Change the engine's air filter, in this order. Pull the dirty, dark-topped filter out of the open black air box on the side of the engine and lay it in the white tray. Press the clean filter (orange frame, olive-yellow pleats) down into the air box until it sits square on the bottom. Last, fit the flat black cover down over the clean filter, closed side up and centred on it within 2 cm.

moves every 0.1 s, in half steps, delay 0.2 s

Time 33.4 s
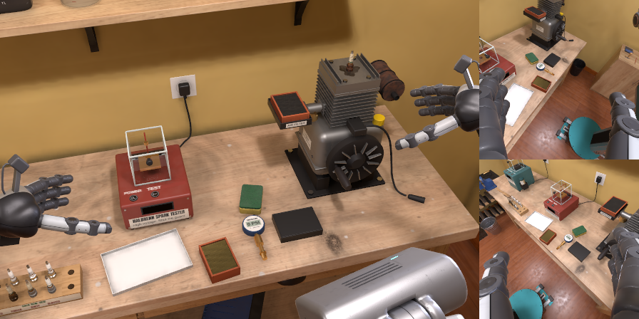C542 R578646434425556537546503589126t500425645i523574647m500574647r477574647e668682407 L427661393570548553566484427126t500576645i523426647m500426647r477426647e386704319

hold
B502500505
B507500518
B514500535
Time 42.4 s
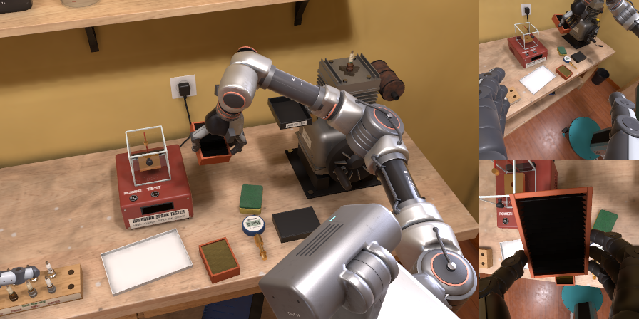C542 R478706485474592527593517534075t500451645i523544646m500544647r477544647e571681468 L399661366548548574587484454126t500576645i523426647m500426647r477426647e387704283

hold
R489508491500498500500
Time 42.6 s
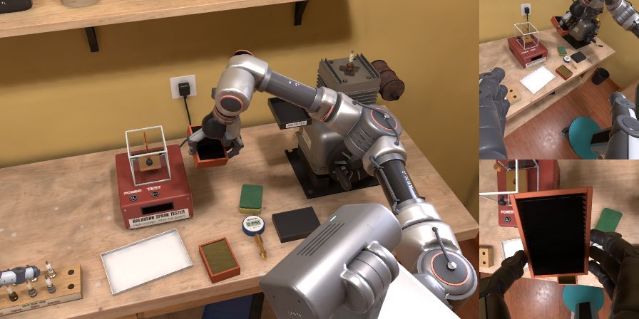C542 R478706485473592527593517534075t500451645i523544646m500544647r477544647e571681468 L399661367548548574587484454126t500576645i523426647m500426647r477426647e387704283

R473520479498496501500
R453534464498494501500
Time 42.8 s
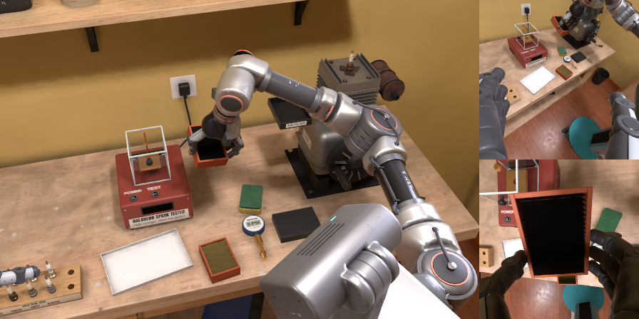C542 R477707484473592527592517534075t500451645i523544646m500544647r477544647e570682468 L400661367548548574587484454126t500576645i523426647m500426647r477426647e387704282

R441546453496494499500
R433554448494494495500
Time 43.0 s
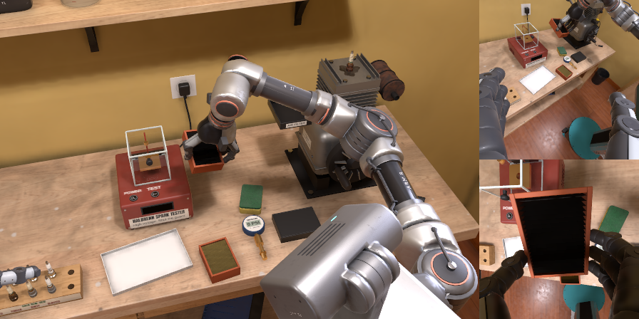C542 R472710480472593526592517536075t500451645i523544646m500544647r477544647e566683467 L400661367547548574587484454126t500576645i523426647m500426647r477426647e387704282

R433558446494494494500
R433564448491494490500
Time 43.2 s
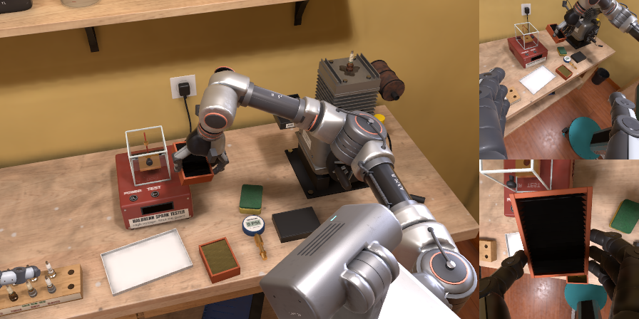C542 R464716474474594523591517538075t500451645i523544646m500544647r477544647e559686466 L400661367547548574587484454126t500576645i523426647m500426647r477426647e387704283

R434566450488496489500
R436568449488496487500
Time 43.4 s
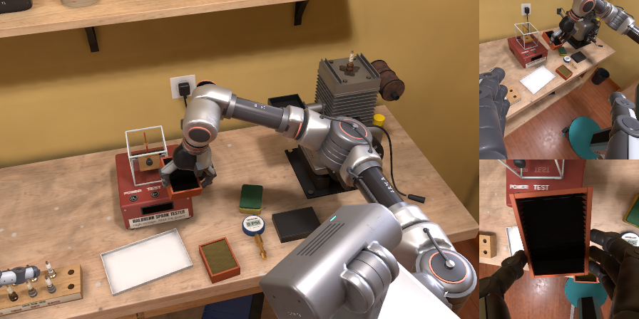C542 R457724468477595519591514539075t500451645i523544646m500544647r477544647e551688463 L399661366547548574587484454126t500576645i523426647m500426647r477426647e387704283

R438570450489496485500
R439570452488498483500
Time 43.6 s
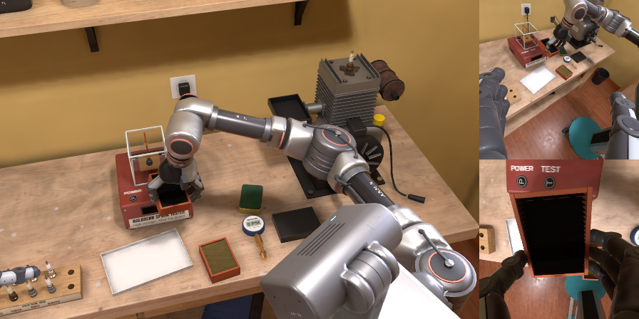C542 R450731462482597513591512540075t500451645i523544646m500544647r477544647e542691459 L400661367547548574587484454126t500576645i523426647m500426647r477426647e387704283

R441572453488498483500
R448574460489498485500
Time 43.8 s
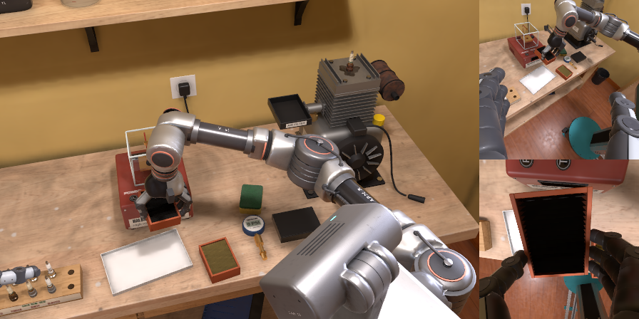C542 R443740457489599509591507540075t500451645i523544646m500544647r477544647e532694453 L400661367547548574587484454126t500576645i523426647m500426647r477426647e387704283

R458578467490498488500
R472578477493498492500
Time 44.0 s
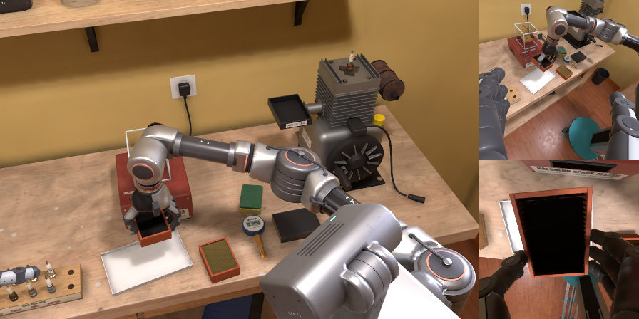C542 R437748452495600504591503541075t500451645i523544646m500544647r477544647e522697445 L399661366548548574587484454126t500576645i523426647m500426647r477426647e387704283

R483576486
R492562494499500498500
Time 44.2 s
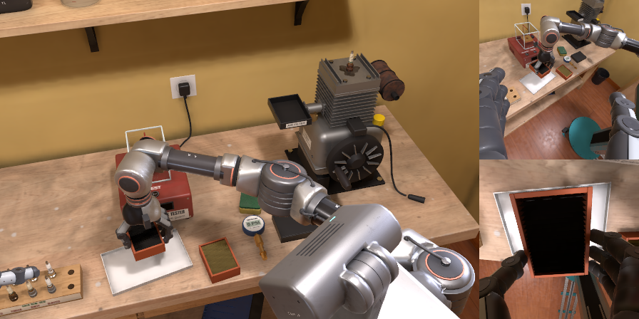C542 R434757449499600500591501542075t500451645i523544646m500544647r477544647e517701439 L399661366548548574587484454126t500576645i523426647m500426647r477426647e387704283

R497544499
R498524501
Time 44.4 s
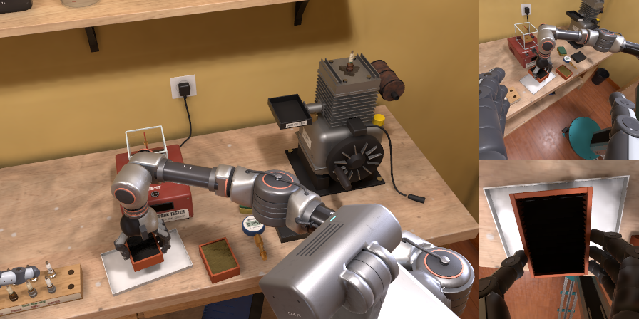C542 R433764449500600500591500542075t500451645i523544646m500544647r477544647e515704436 L399661367548548574587484454126t500576645i523426647m500426647r477426647e387704283

hold
hold
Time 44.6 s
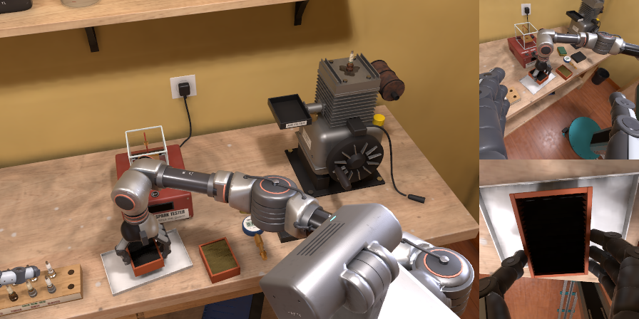C542 R432767449500600500591500542075t500451645i523544646m500544647r477544647e514705436 L399661367548548574587484454126t500576645i523426647m500426647r477426647e387704283

hold
hold
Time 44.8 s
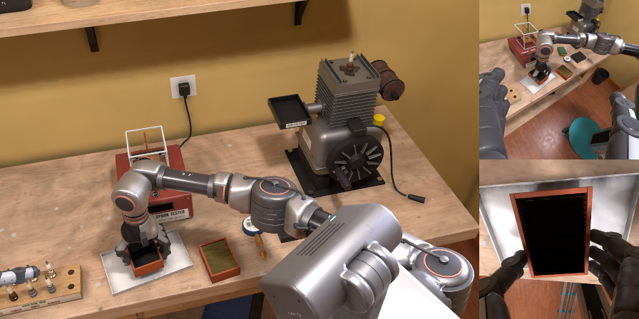C542 R432767449500600500591500542075t500451645i523544646m500544647r477544647e514705436 L399661366548548574587484454126t500576645i523426647m500426647r477426647e387704282

R500500500
R504504499
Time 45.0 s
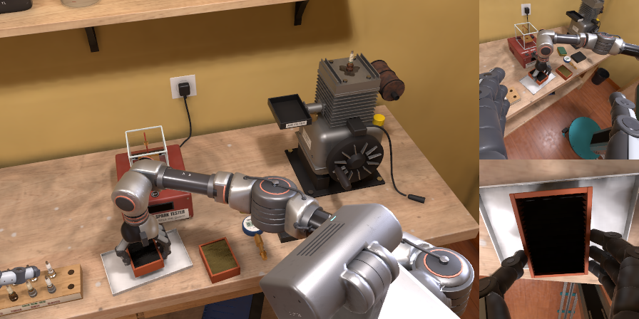C542 R432767449500600500591500542075t500451645i523544646m500544647r477544647e514705436 L399661366548548574587484454126t500576645i523426647m500426647r477426647e387704282

R506508498
R504510499
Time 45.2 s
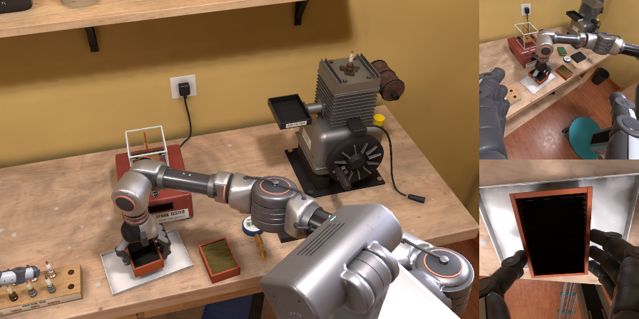C542 R433768449500600500591500542075t500451645i523544646m500544647r477544647e515706436 L399661366548548574587484454126t500576645i523426647m500426647r477426647e387704282

R502510499
R500510500
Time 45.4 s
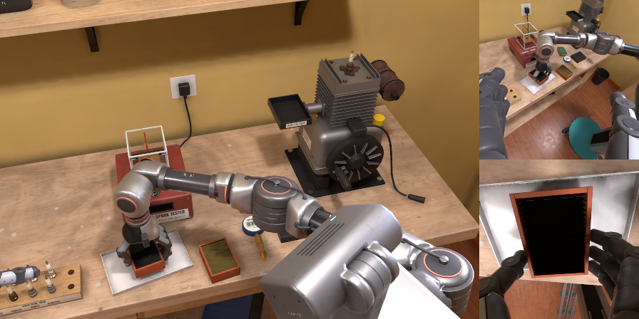C542 R433769448500600500591500542075t500451645i523544646m500544647r477544647e515706437 L400661367548548574587484454126t500576645i523426647m500426647r477426647e387704282

R500510500
R500512500
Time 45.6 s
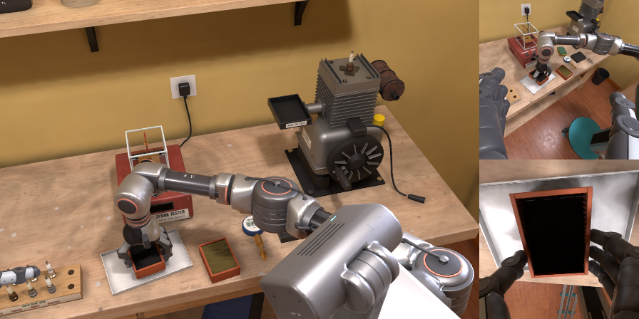C542 R433770448500600500591500542075t500451645i523544646m500544647r477544647e515707437 L399661367548548574587484454126t500576645i523426647m500426647r477426647e387704282

R500512500
R500510500
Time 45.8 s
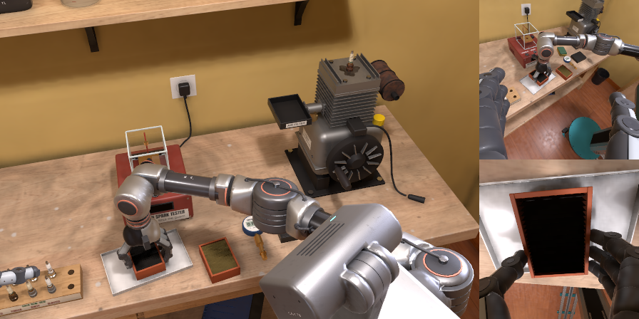C542 R433771448500600500591500542075t500451645i523544646m500544647r477544647e515708436 L399661366548548574587484454126t500576645i523426647m500426647r477426647e387704282

R500510500
hold
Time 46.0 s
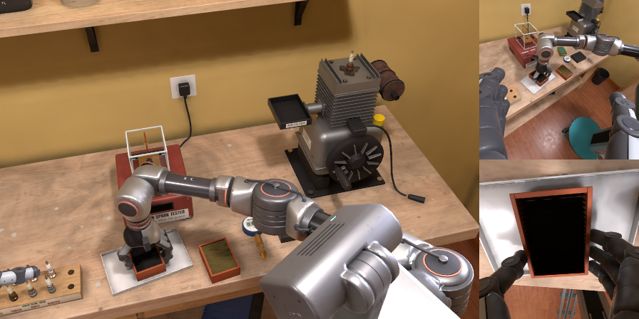C542 R433772448500600500591500541075t500451645i523544646m500544647r477544647e515708436 L400661366548548574587484454126t500576645i523426647m500426647r477426647e387704282

R500500500
hold
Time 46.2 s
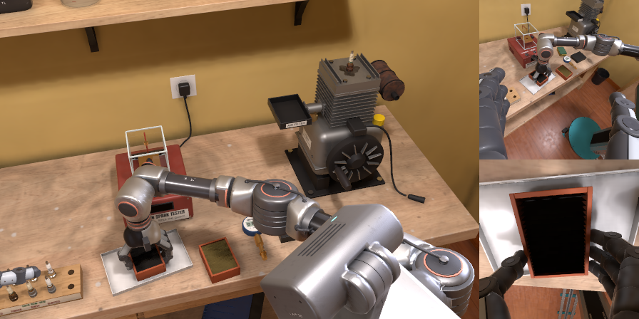C542 R433772448500600500591500541075t500451645i523543646m500544647r477544647e515708436 L400661366547548574587485454126t500576645i523426647m500426647r477426647e387704282

hold
hold
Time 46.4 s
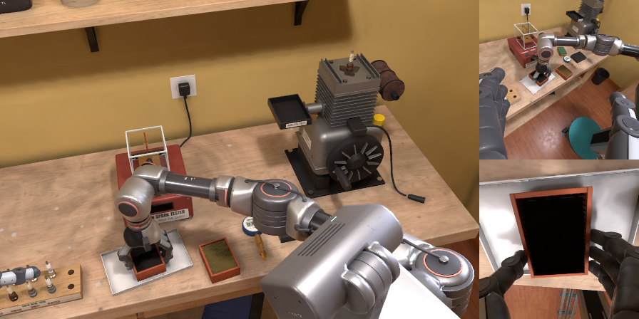C542 R433772448500600500591500542075t500451645i523543646m500544647r477544647e515708436 L399661367548548574587484454126t500576645i523426647m500426647r477426647e387704282

hold
hold
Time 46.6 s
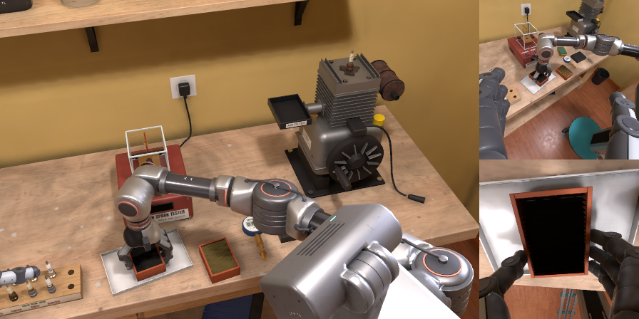C542 R433772448500600500591500542075t500451645i523543646m500544647r477544647e515708436 L400661366548548574587484454126t500576645i523426647m500426647r477426647e387704282

R500502500t500510500i500495500m500495499r500495499
R500504500t500502500i500499500m500499500r500499500
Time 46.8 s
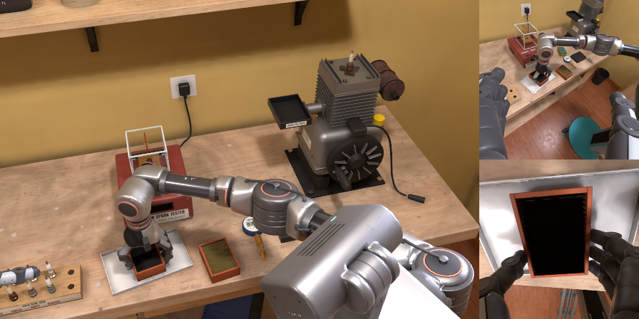C542 R433772448500600500591500542075t500451645i523543646m500544647r477544647e515708436 L399661366548548574587484454126t500576645i523426647m500426647r477426647e387704282

Rt500499500i500501500m500501500r500501500
Rt500499500i500502500m500501500r500501500
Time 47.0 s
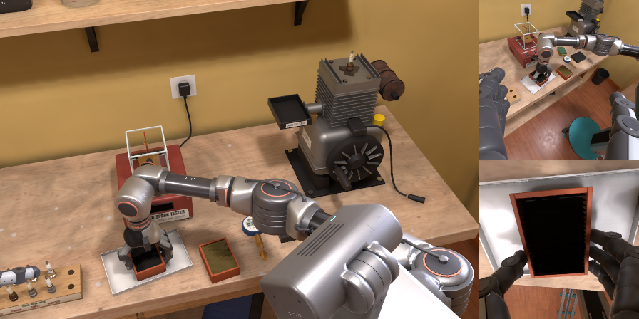C542 R433772448500600500591500542076t500450645i523544646m500544646r477544646e515708436 L400661366548548574587484454126t500576645i523426647m500426647r477426647e387704282

R500502500t500498500i500502500m500502500r500502500
R500496500t500498500i500503500m500503500r500503500
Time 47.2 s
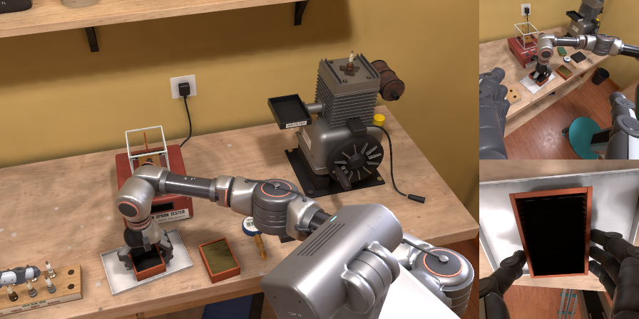C542 R433772448500600500591500542078t500449645i523545646m500545647r477545647e515708436 L400661366548548574587484454126t500576645i523426647m500426647r477426647e387704282

R500480500t500493500i500508500m500509500r500508500
R501462502501500502500t500490500i500512500m500512500r500512500
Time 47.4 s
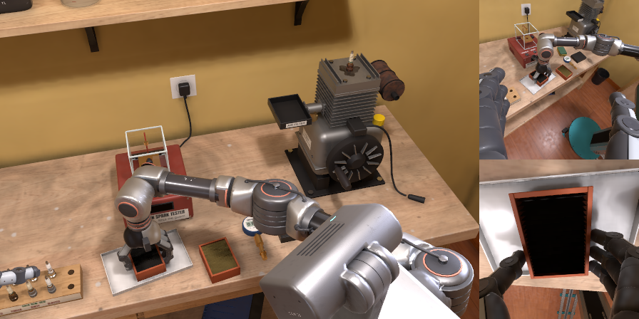C542 R433772448500600500591500542080t500448645i523546646m500546647r477546647e515708436 L399661367548548574587484454126t500576645i523426647m500426647r477426647e387704282

R510442499502502506500t500493500
R522428497506502511500
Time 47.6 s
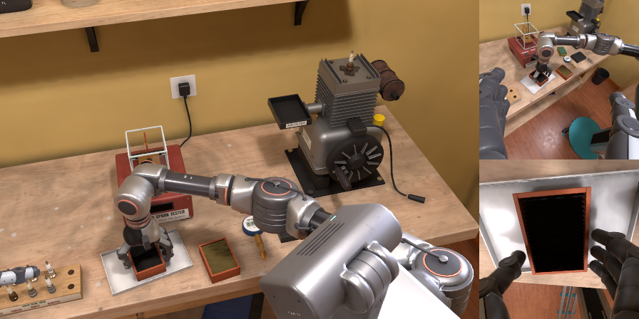C542 R433768448499600500591500542091t500444645i523552647m500552647r477552647e516706438 L399661366548548574587484454126t500576645i523426647m500426647r477426647e387704282

R539434496510500520500
R557450495512500526500
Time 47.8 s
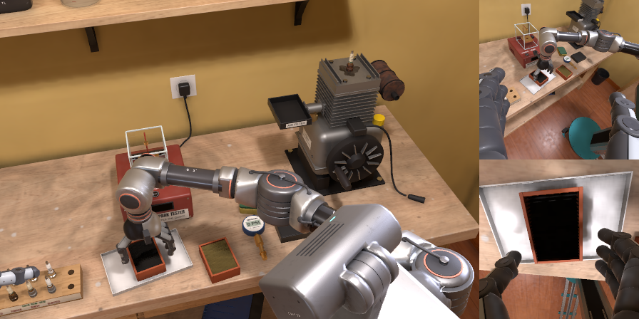C542 R435760448495600503591503541099t500441645i523557647m500557647r477557647e521703444 L399661366548548574587484454126t500576645i523426647m500426647r477426647e387704282

R573460494513500527500
R587468491512500526500
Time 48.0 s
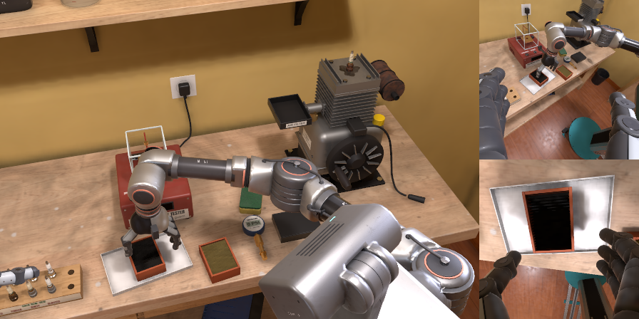C542 R441754448485599508591510541099t500441645i523558646m500558647r477558647e532702453 L399661366548548574587484454126t500576645i523426647m500426647r477426647e387704282

R596480493509500516500
R601492495504502507500
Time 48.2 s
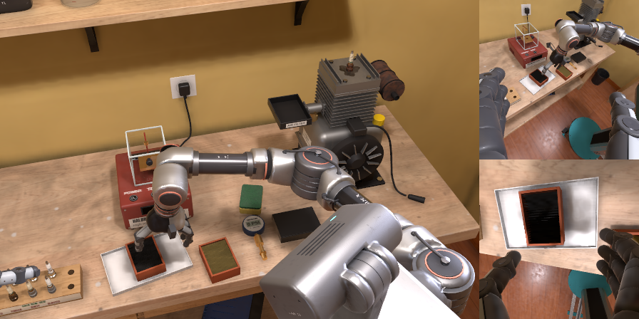C542 R450750447475596514589517542099t500441645i523558646m500558647r477558647e545701460 L399661367548548574587484454126t500576645i523426647m500426647r477426647e387704282

R602502497
R598508499499504496500
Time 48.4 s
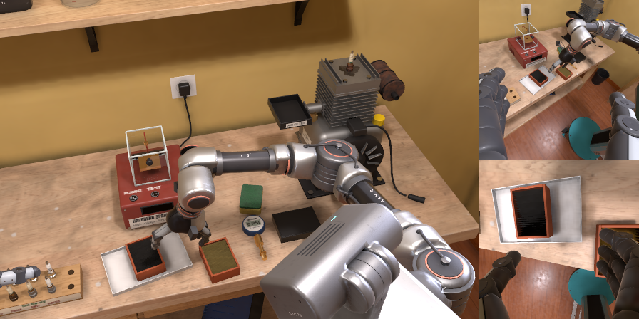C542 R462749446471594517589520542099t500440645i523558646m500558647r477558647e556701465 L400661366548548574587484454126t500576645i523426647m500426647r477426647e387704282

R588518500498506492500
R571530499494506489500
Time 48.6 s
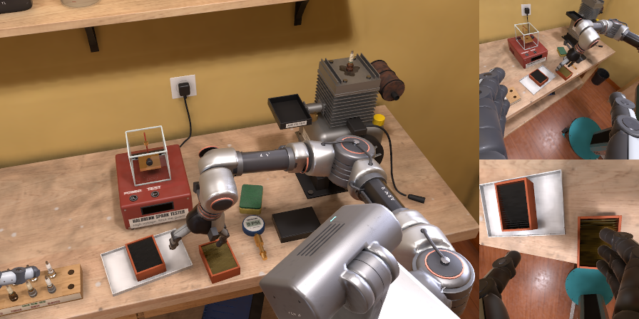C542 R473750446472594517589519541099t500440645i523558646m500558647r477558647e565702467 L400661367548548574587484454126t500576645i523426647m500426647r477426647e387704282

R542538499
R515538502496500495500
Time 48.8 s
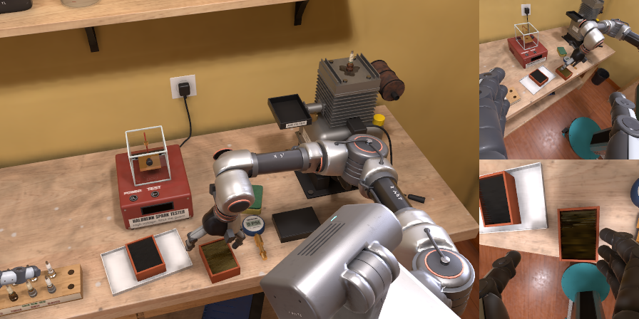C542 R481753446475596516591517538099t500440645i523558646m500558647r477558647e572703468 L400661366548548574587485454126t500576645i523426647m500426647r477426647e387704282

R503522501
R500508500499500498500
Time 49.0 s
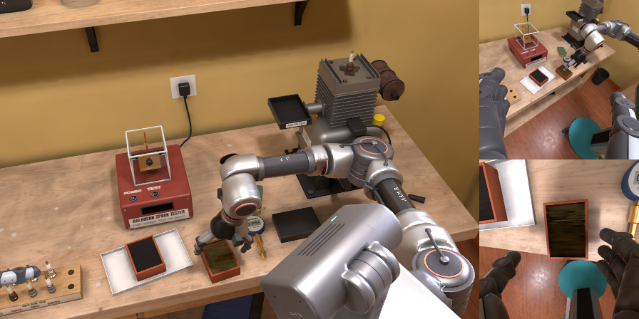C542 R483757446477596515591516538099t500440645i523558646m500558647r477558647e573705468 L400661366547548574587484454126t500576645i523426647m500426647r477426647e387704282

hold
hold
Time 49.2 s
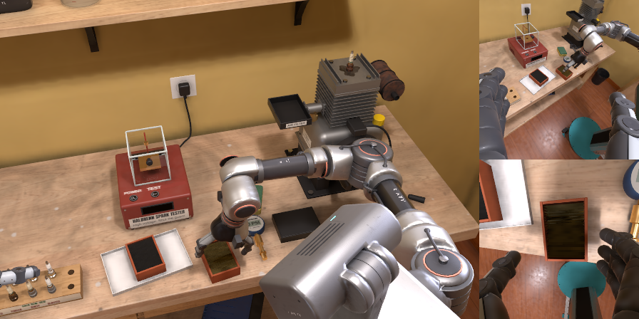C542 R483758446477596515591516538099t500440645i523558646m500558647r477558647e573706468 L399661367548548574587484454126t500576645i523426647m500426647r477426647e387704282

R498506501496500495500t500503500i500497500m500497500r500497500
R498514501492500488500t500505500i500498500m500499500r500499500
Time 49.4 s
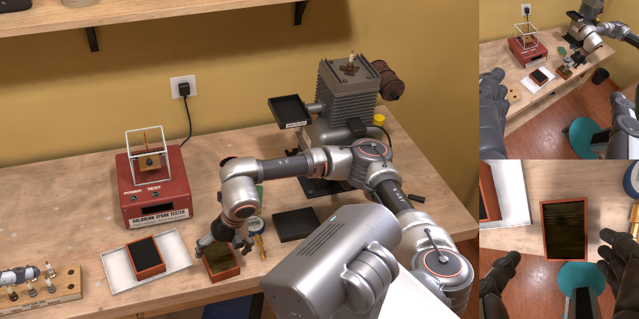C542 R483758446478596515591515538099t500440645i523558646m500558647r477558647e573706468 L400661366548548574587484454126t500576645i523426647m500426647r477426647e387704282

R498524501488500481500t500510501i500495501m500496501r500496501
R496532501484500476500t500501500i500499500m500499500r500499500
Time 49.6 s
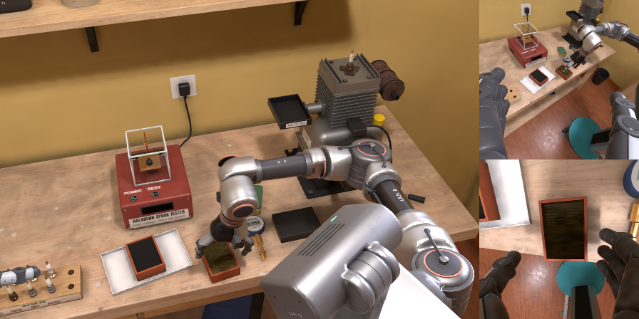C542 R483759446482598512592512537096t500442645i523556646m500556647r477556647e571706468 L400661366547548574587485454126t500576645i523426647m500426647r477426647e387704282

R496538499484500476500t500505500i500496500m500496500r500496500
R498540501488500481500t500497500i500501500m500500499r500500499
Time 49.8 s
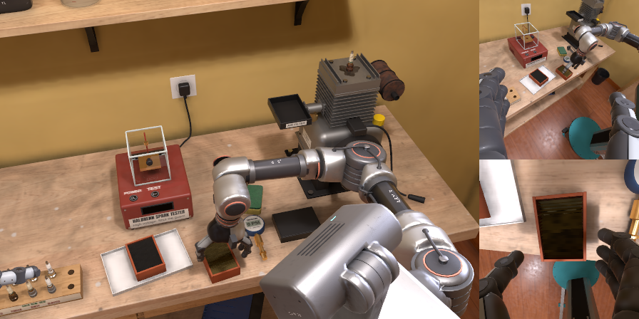C542 R483763446491599506593506537091t500447645i523554647m500555647r477555647e567708467 L400661366547548574587484454126t500576645i523426647m500426647r477426647e387704283

R500540500494500489500i500501500
R500534500t500497500m500501500r500501500
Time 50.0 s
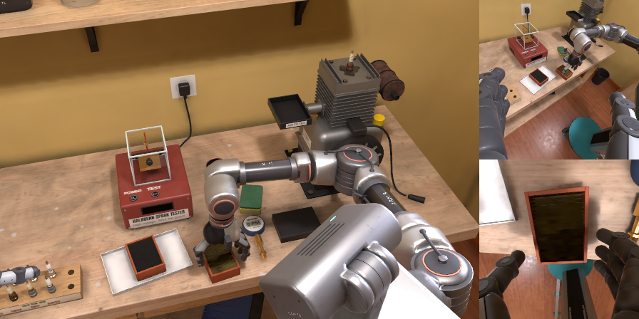C542 R483768446499600501593501537089t500447645i523553647m500553647r477553647e564710466 L399661367547548574587484454126t500576645i523426647m500426647r477426647e387704283

R500518500
hold
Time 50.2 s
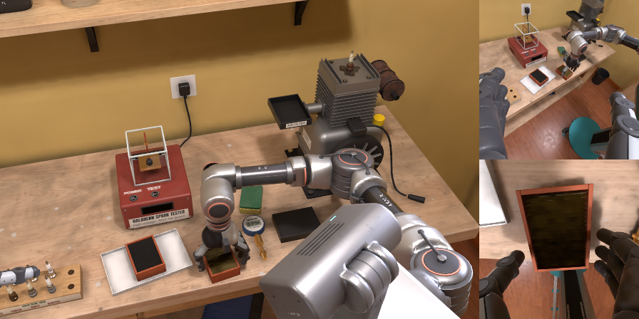C542 R483772446501600500593499537092t500444645i523554647m500554646r477555646e563712465 L399661367548548574587484454126t500576645i523426647m500426647r477426647e387704283

hold
hold
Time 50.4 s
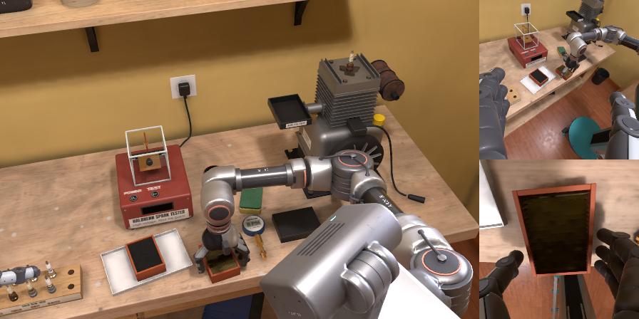C542 R483772446500600500593500537093t500444645i523555647m500555647r477555647e563712465 L400661367548548574587484454126t500576645i523426647m500426647r477426647e387704282

Rt500504500i500498500m500497500r500497500
Rt500509500i500492500m500492500r500492500
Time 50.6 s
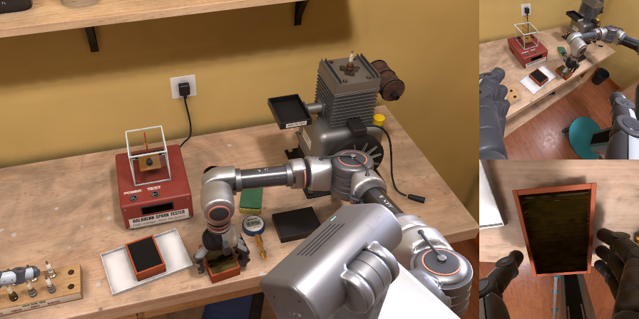C542 R483772446500600500593500537093t500444645i523555647m500555647r477555647e563712465 L399661366548548574587484454126t500576645i523426647m500426647r477426647e387704282

Rt500512500i500488500m500488500r500488500
Ri500489500m500489500r500489500
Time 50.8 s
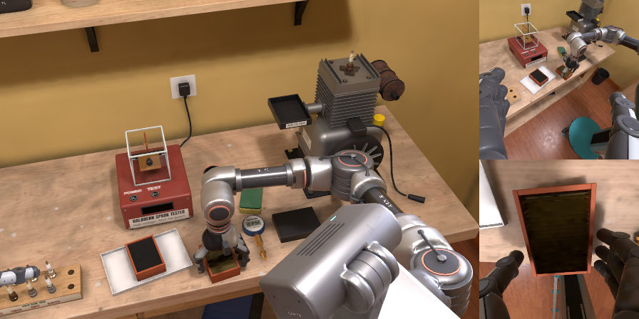C542 R483772446500600500593500537087t500447645i523552647m500552647r477552647e563712465 L399661367548548574587484454126t500576645i523426647m500426647r477426647e387704282

Ri500495500m500495500r500495500
Rt500498500i500499500m500499500r500499500
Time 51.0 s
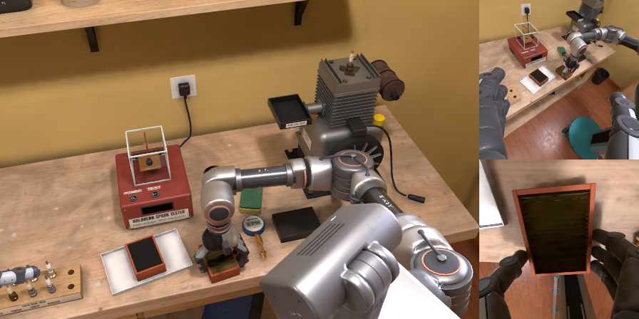C542 R483772446500600500593500537077t500451645i523546647m500546647r477546647e563712465 L399661366548548574587484454126t500576645i523426647m500426647r477426647e387704282

Rt500505500i500497500m500497500r500497500
Rt500512500i500494500m500494500r500494500
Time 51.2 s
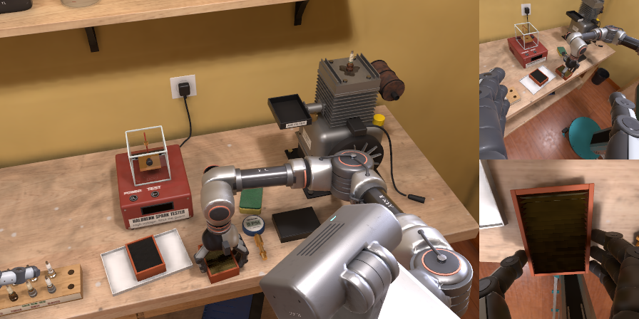C542 R483772446500600500593500537077t500451645i523546647m500545647r477545647e563712465 L399661366548548574587484454126t500576645i523426647m500426647r477426647e387704282

Rt500514500
Rt500516498i500490499m500490499r500490499
